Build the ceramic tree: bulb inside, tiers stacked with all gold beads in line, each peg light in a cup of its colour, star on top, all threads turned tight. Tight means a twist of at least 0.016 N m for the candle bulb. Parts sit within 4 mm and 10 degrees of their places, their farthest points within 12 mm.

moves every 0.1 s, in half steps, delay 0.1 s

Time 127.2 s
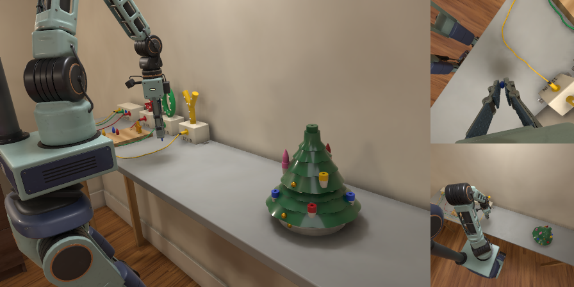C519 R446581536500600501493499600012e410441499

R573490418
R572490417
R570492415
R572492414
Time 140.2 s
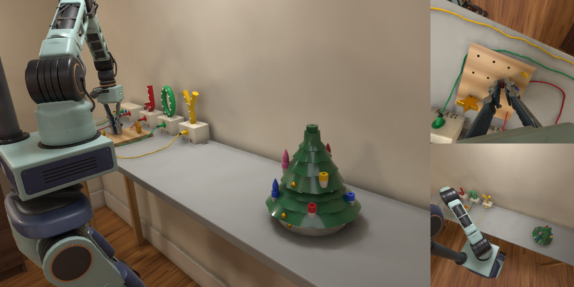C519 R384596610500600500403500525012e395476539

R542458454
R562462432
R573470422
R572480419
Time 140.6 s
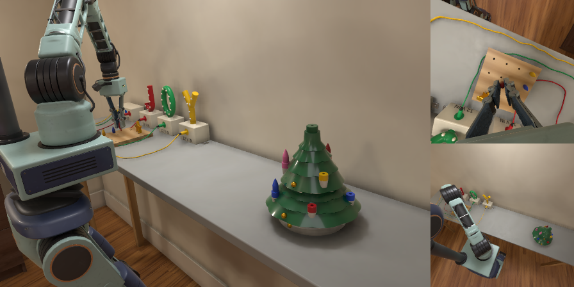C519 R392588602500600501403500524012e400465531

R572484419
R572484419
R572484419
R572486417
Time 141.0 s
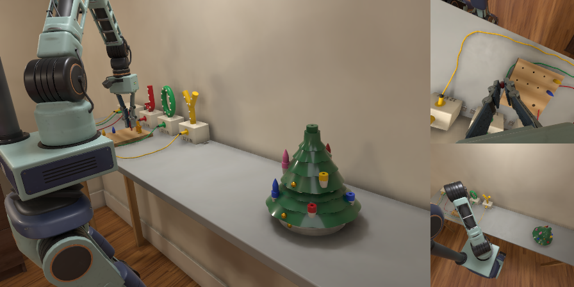C519 R408583584500600501403500524012e408453519

R572486417
R572486417
R572486414
R572486414
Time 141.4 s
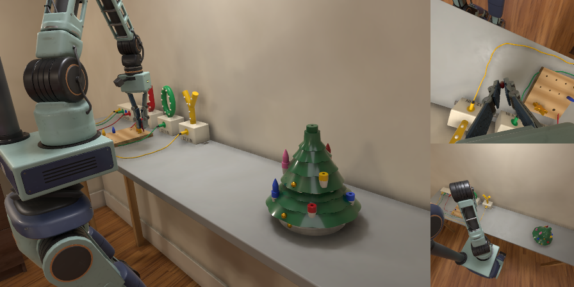C519 R424580566500600501403500524012e414445507

R569486417
R570486415
R569486414
R569484414
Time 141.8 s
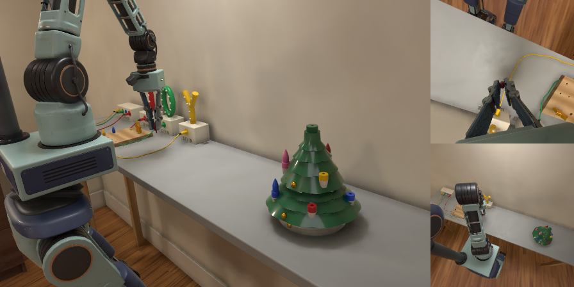C519 R440577547500600501403500524012e418440494

R569484414
R567486413497500500500
R566486412
R566486414
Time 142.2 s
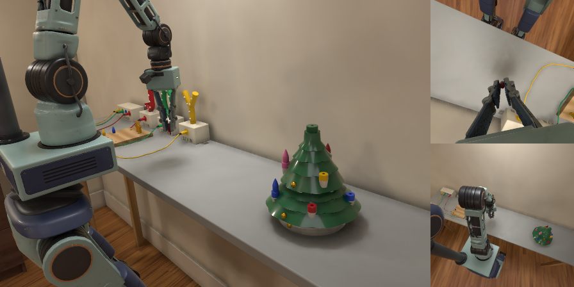C519 R455574528499600501403499524012e420437483

R567486413
R566486412
R566486412
R566486412
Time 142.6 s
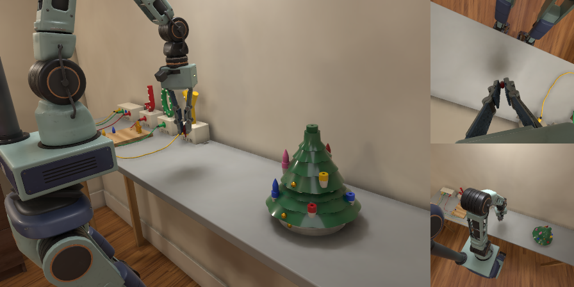C519 R470571508499600501403499524012e421435475

R564486410
R564486410
R564486408
R563486409
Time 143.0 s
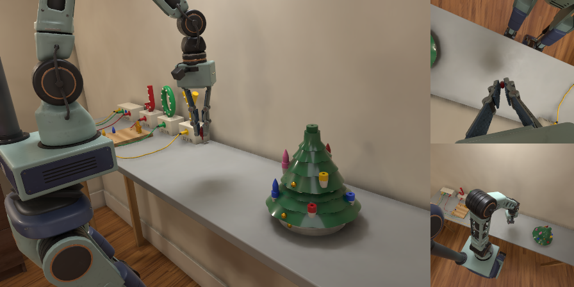C519 R484567489499600501403499524012e424436471

R561486411
R563484409
R563486409e538512494
R561486408
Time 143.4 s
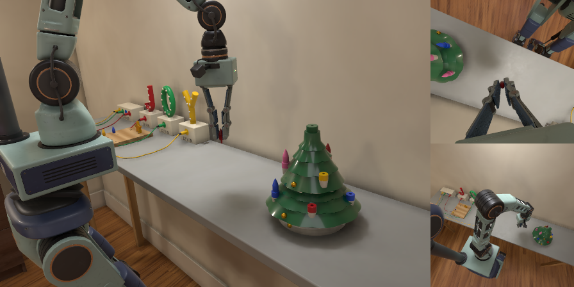C519 R498564469499600501403499524012e431437468

R560484409
R562482406
R563484409
R561484411
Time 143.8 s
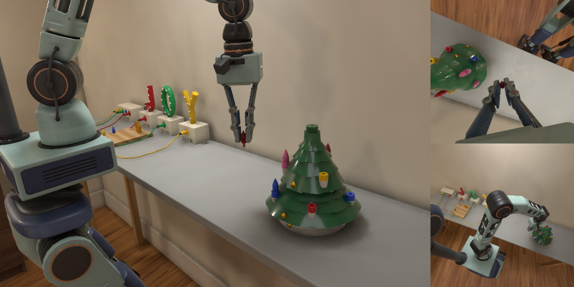C519 R511560448499600501403499524012e441441465

R561480411
R563480409
R564480410
R562490414498500499500
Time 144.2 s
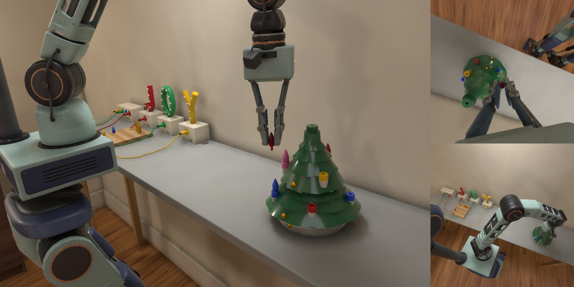C519 R525556429499600501403499524012e452448458

R561504411
R549536429
R528570461
R511584486
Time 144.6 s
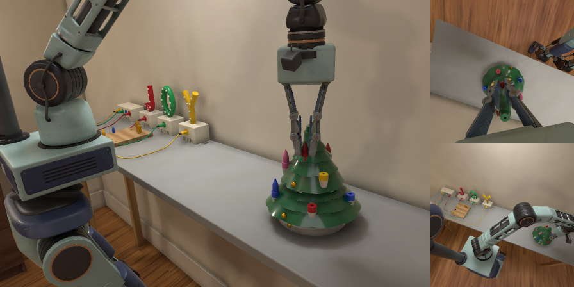C519 R538558410499600501403499524012e465459449

R503574500
R499554502
R499538502
R500522500
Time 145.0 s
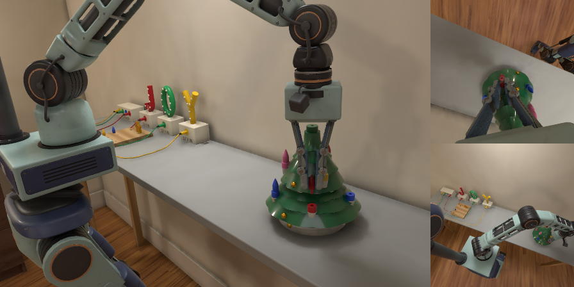C519 R539574409500600500403500524012e470465446

R500508500
hold
hold
hold
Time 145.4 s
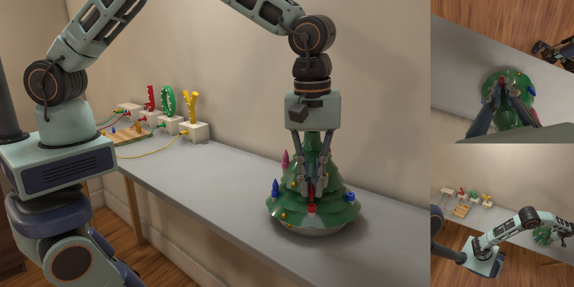C519 R539577409500600500403500524012e471466446

hold
R500502500
R500504497
R500506497
R501508498
R500510500
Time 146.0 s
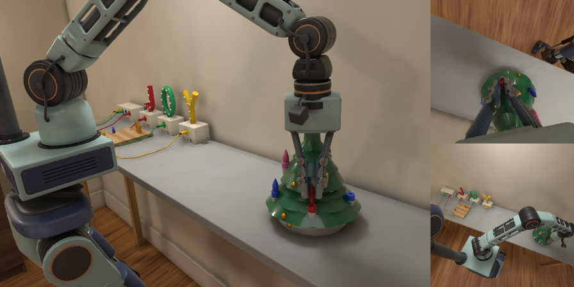C519 R539578408500600500403500524012e471466446

R500510500
R500508500
R500510500
R500510500
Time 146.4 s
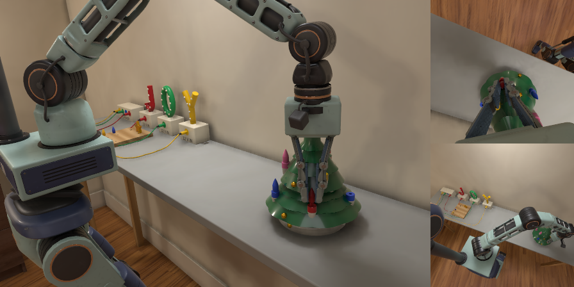C519 R539580408500600500403500524012e472467446

R500510500
R500506500
R500504500
hold
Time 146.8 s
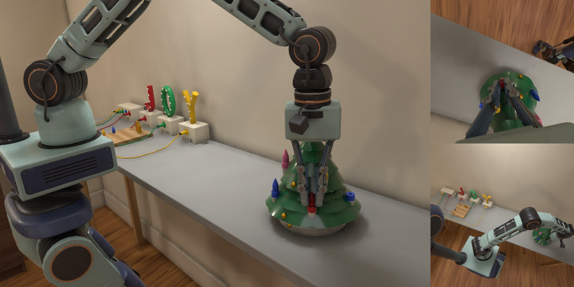C519 R539581408500600500403500524012e472468445

hold
hold
R500500500500500500511
hold
hold
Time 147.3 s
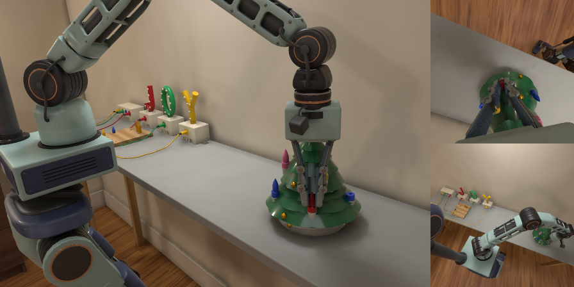C519 R539582408500600500403500524014e472468445

hold
hold
hold
R500482500e497492510
R499460502500500500503
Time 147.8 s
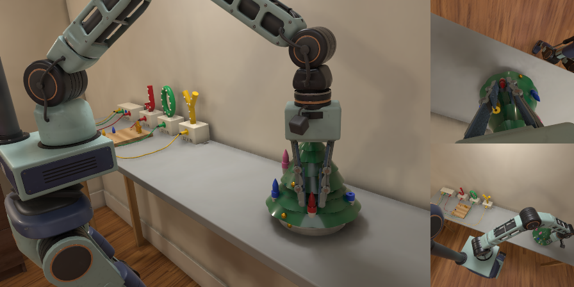C519 R539581408500600500403500524024e472468445

R496432502
R488410498
R467408499500498500500
R445426505500496500500
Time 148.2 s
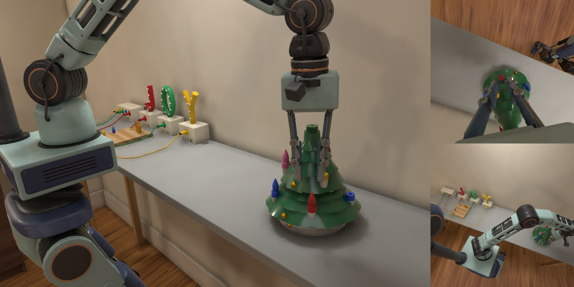C519 R537565408500600500403500524027e468462448

R426462528500496500500
R422496556502494501500
R429512579500494503500
R442512589499494502500
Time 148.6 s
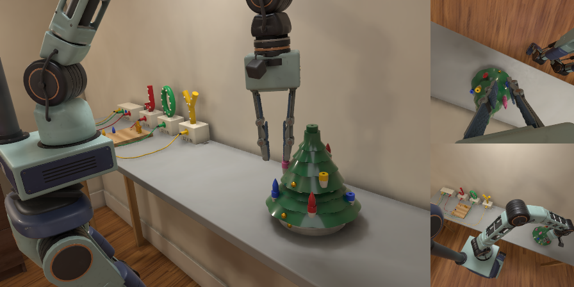C519 R521559417501600500402501520027e454449452

R448510597
R452508598502496501500
R453508601502494501500
R454508599
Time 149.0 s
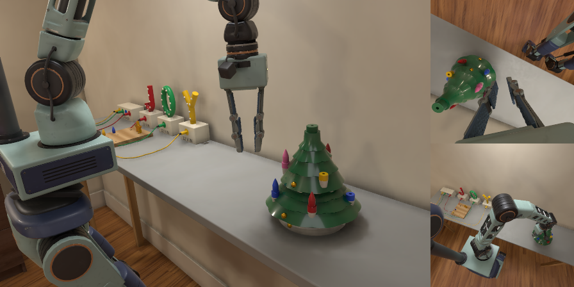C519 R510561438501600500401501517027e442441460

R453508601502496501500
R452508598502496501500
R449508595502496501500
R449508595502494501500
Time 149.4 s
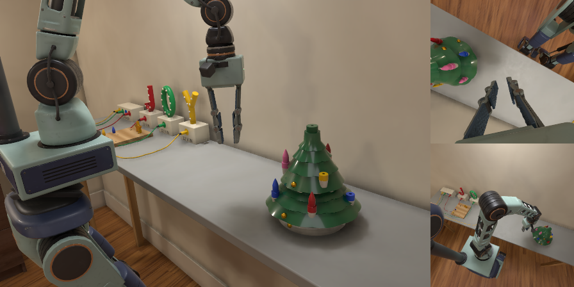C519 R499563460501600500401501514027e432437465

R449508595502494501500
R445508597502496501500
R444508596502496501500
R443508593502496501500
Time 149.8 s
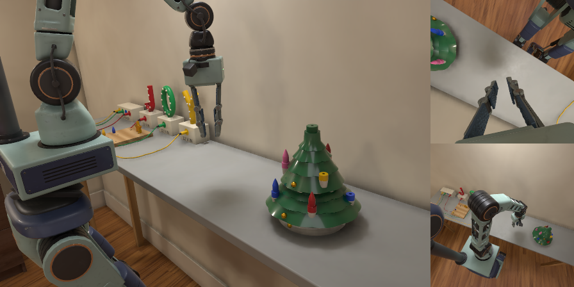C519 R487565481501600500401501510027e424435468

R443508593502496501500
R442508595502494501500
R439508592502494501500
R439508592502496501500
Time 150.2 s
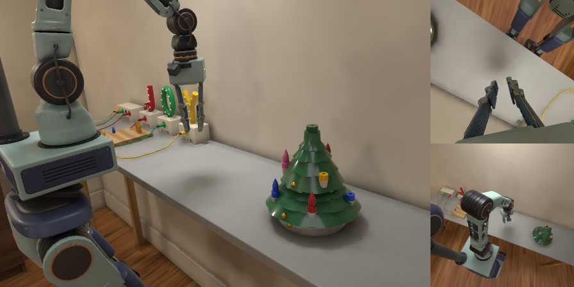C519 R474566501501600499400501506027e419434471

R437508591502496501500
R436508590502494501500
R434508588502494501500
R436508587502496501500
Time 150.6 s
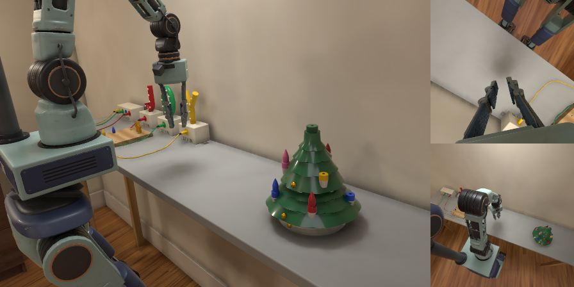C519 R460568521501600499400501502027e418435476

R434508588502496501500
R431508586502496501500
R428508586502494501500
R428508583502494501500
